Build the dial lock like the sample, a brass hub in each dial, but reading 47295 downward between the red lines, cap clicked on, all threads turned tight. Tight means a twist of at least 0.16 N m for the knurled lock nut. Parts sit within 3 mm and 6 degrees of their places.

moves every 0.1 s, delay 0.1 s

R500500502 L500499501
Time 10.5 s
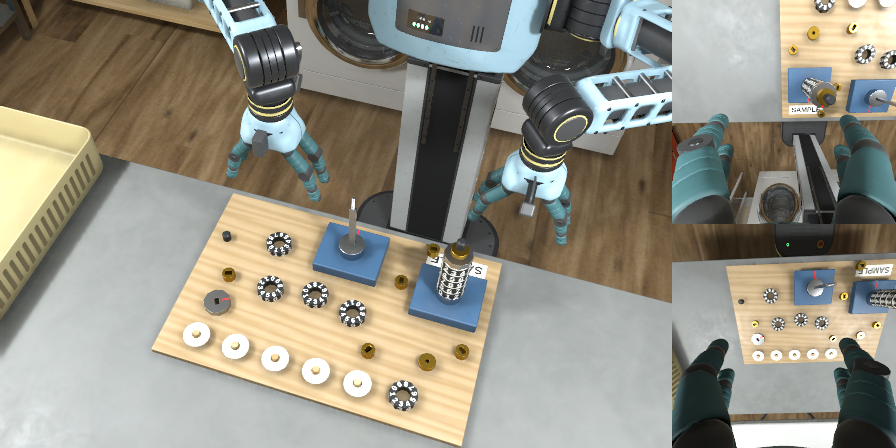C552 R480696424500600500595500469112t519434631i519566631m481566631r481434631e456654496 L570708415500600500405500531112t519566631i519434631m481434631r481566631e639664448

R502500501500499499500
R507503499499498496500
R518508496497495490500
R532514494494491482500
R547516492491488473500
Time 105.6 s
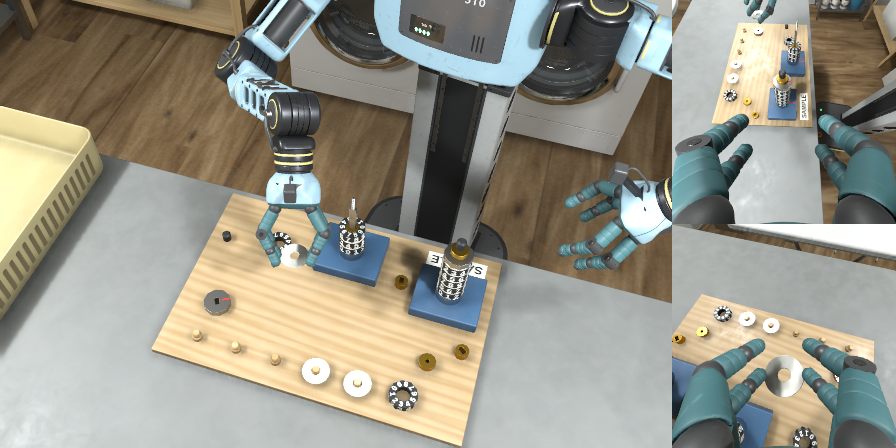C552 R487726411501575434400499498038t519473631i519527631m481528631r481472631e457720509 L589704406437576517526500597072t519544631i519456631m481456631r481544631e666680458

R543474543r500504500
R541484544m500495499
R538495543
R527507533
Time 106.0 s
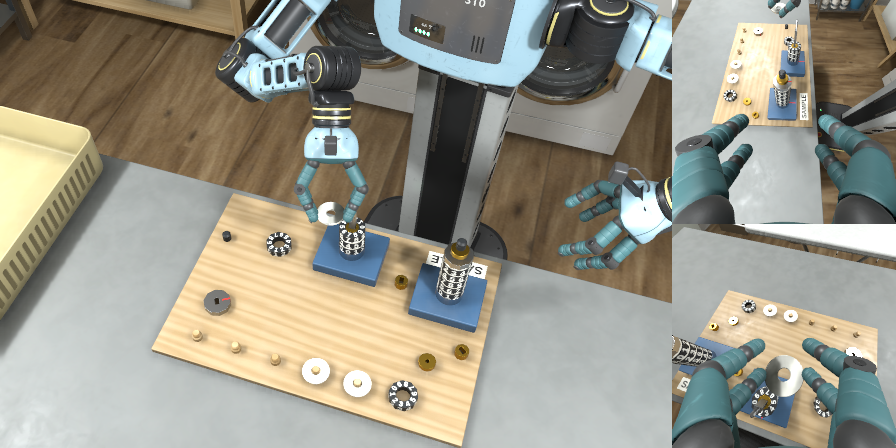C552 R501717425501575434400499498038t519473631i519527631m481528631r481472631e458720508 L589704406437576517526500597072t519544631i519456631m481456631r481544631e666680458

R516514521r500505499
R507517511
R502517505e497505510
R500514502
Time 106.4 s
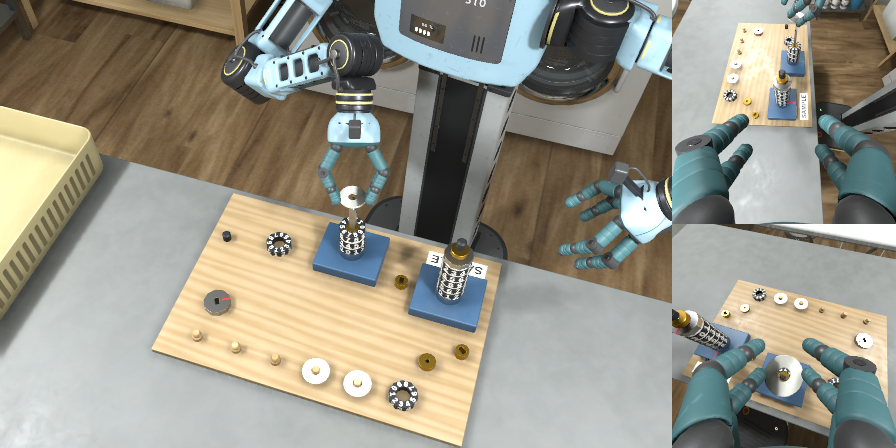C552 R508721434501575434400500498038t519473631i519527631m481527631r481472631e460724510 L589704406437576517526500597072t519544631i519456631m481456631r481544631e666680458

R499511501m500495499
R500508502r500506499
R500506502
hold
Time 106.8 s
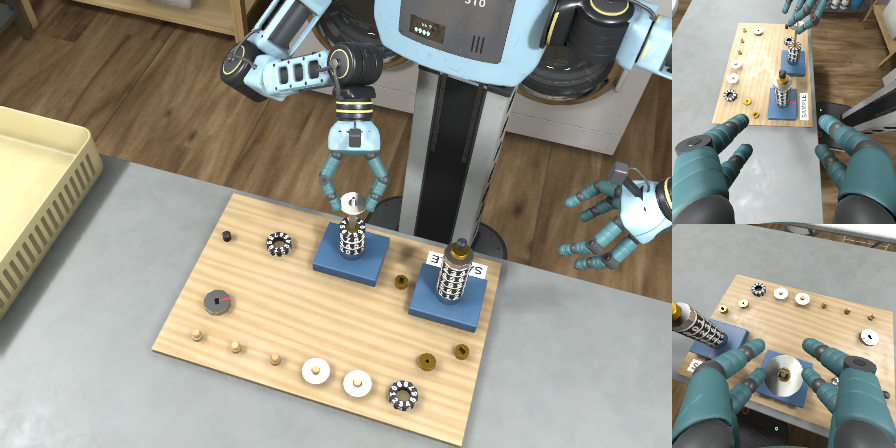C552 R508725434501576434400500498038t519473631i519527631m481527631r481472631e459725513 L589704406437576517526500597072t519544631i519456631m481456631r481544631e666680458

R499501501
hold
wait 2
Rr500506498
Rm500494499
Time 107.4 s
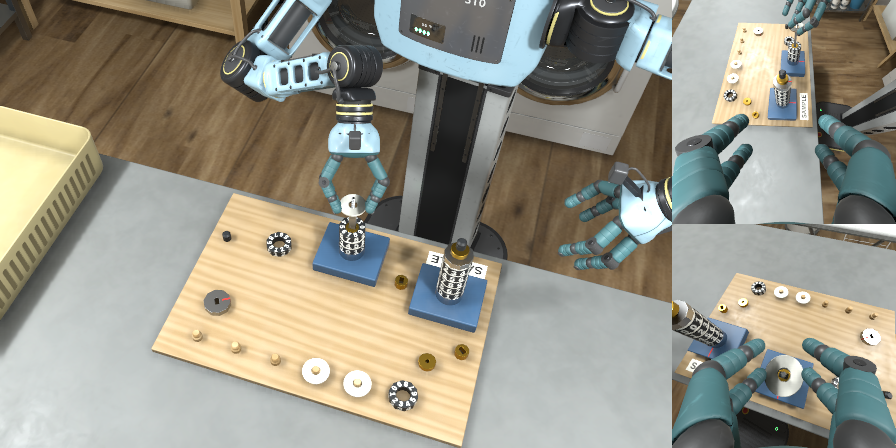C552 R508726434501576435400500498038t519473631i519527631m481528631r481472631e459725513 L589704406437576517526500597072t519544631i519456631m481456631r481544631e666680458

hold
Rr500506499
hold
R500501502
R500502502r500507499
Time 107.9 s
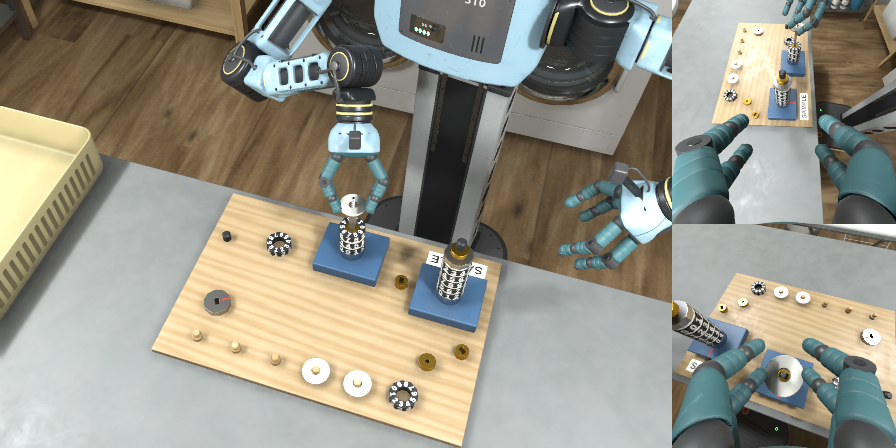C552 R508726434501576434400500498038t519473631i519527631m481528631r481472631e459725513 L589704406437576517526500597072t519544631i519456631m481456631r481544631e666680458

R500503502
R499503501
R499503501
hold
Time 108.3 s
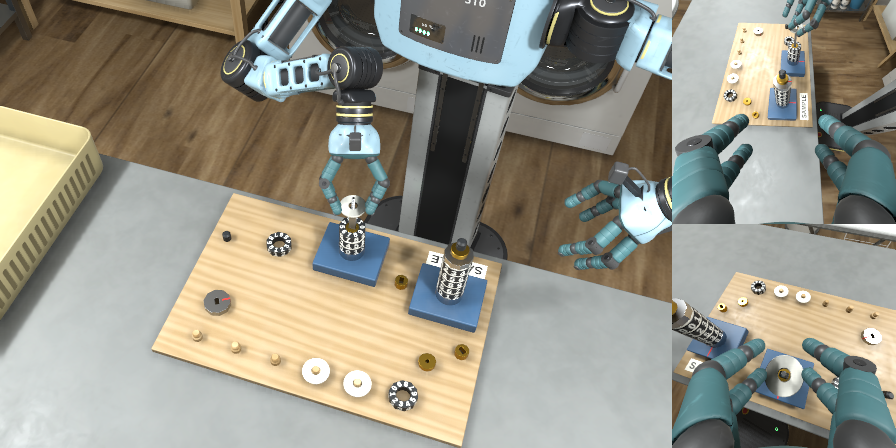C552 R508727434501576434400500498038t519473631i519527631m481528631r481473631e459726514 L589704406437576517526500597072t519544631i519456631m481456631r481544631e666680458

R500501501m500493498
R501501502
hold
R500501503
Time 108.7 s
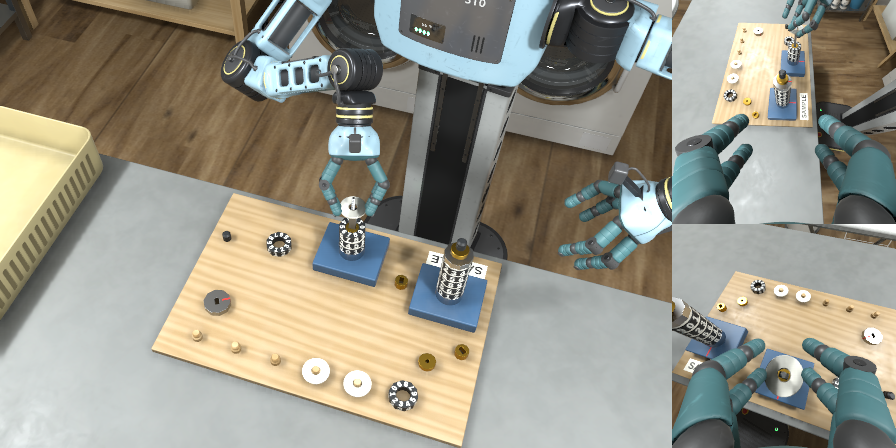C552 R508728434501576434400500498038t519473631i519527631m481527631r481473631e459726514 L589704406437576517526500597072t519544631i519456631m481456631r481544631e666680458

hold
R498500501
R498500501
R499501501m500493499
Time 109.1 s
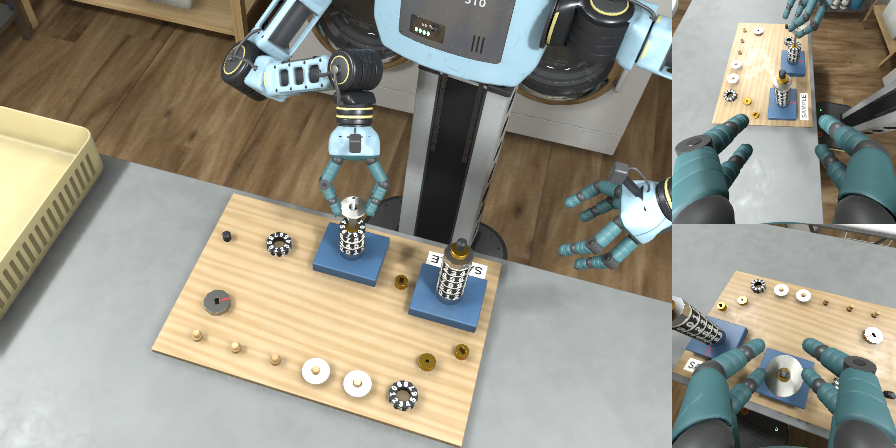C552 R508728435501576434400500498038t519473631i519527631m481527631r481472631e459726514 L589704406437576517526500597072t519544631i519456631m481456631r481544631e666680458

hold
R500501501r500508499
hold
hold
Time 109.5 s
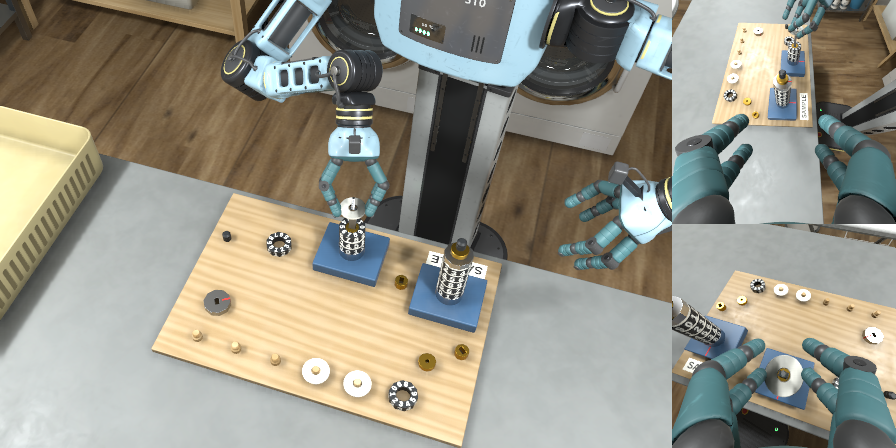C552 R508729435501576434400500498038t519473631i519527631m481527631r481473631e459726515 L589704406437576517526500597072t519544631i519456631m481456631r481544631e666680458

hold
R500507502
R500516502
R500525502r500508498
R500528502
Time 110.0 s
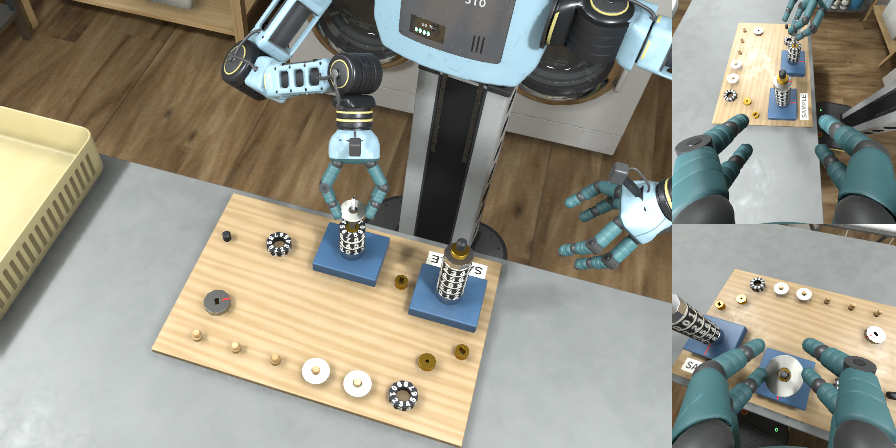C552 R508731435501576435400500498038t519473631i519527631m481527631r481473631e459727516 L589704406437576517526500597072t519544631i519456631m481456631r481544631e666680458

R499524502
R499518502
R499509501
Rm500492499
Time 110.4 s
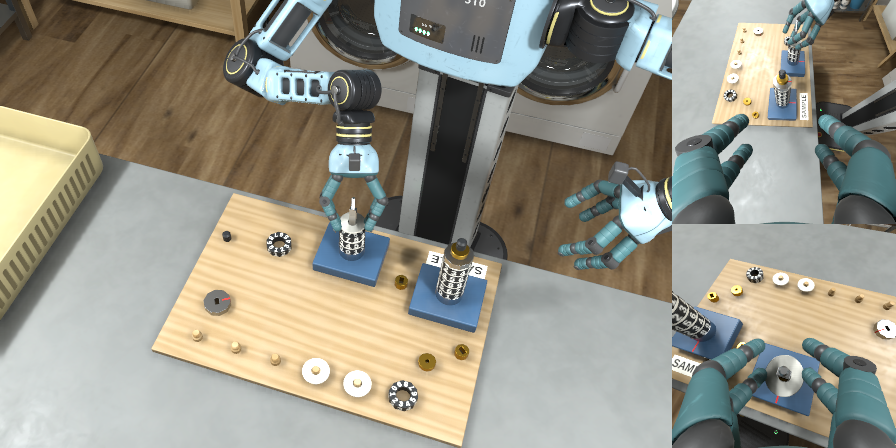C552 R508740435501576434400500498038t519473631i519527631m481528631r481473631e459730520 L589704406437576517526500597072t519544631i519456631m481456631r481544631e666680458

hold
hold
Rt500488500i500512500m500505500r500494499 L496503499500499500500t500495500i500505500m500505500r500496500
R500498502t500483500i500517500m500513500r500486499 L492507497500497500500
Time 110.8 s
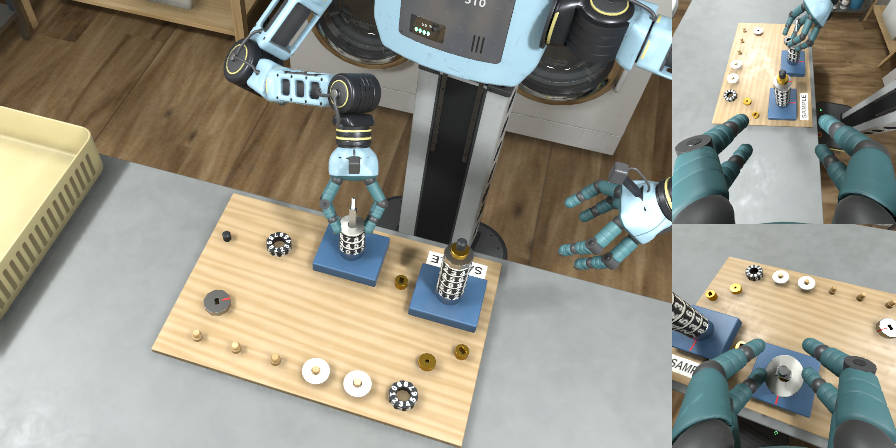C552 R508741435501576435400500498038t519473631i519527631m481528631r481473631e459730521 L589704406437576517526500597072t519544631i519456631m481456631r481544631e666680458

R499493503500499500500m500516499r500484499 L486513493500491499500r500495500
R498485505r500487500e494493496 L483518490499485498500t500497500i500505500m500506500r500495500
R494470509500497500500m500507500 L480522487499479498500t500492499i500512499m500513499r500487499
R488457514500496500500 L478524486499477498500t500501500i500501500m500500501r500499500
